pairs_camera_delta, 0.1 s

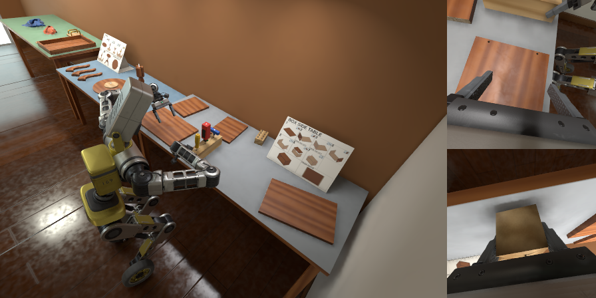R -186 44 1437, 32 25 92, -79 -46 40, 70. L -383 -212 1562, 36 89 28, -66 45 -60, 110. Base. Camera 1780, 9 -74 -66

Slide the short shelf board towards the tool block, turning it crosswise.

R: position x=-32 y=-17 z=+15 rotation rx=+0.0 ry=-0.3 rz=+0.4 grip=-10 | L: position x=+0 y=+0 z=+0 rotation rx=-0.1 ry=+0.0 rz=+0.0 | base forward=+0 left=+0 turn_left=+0.0
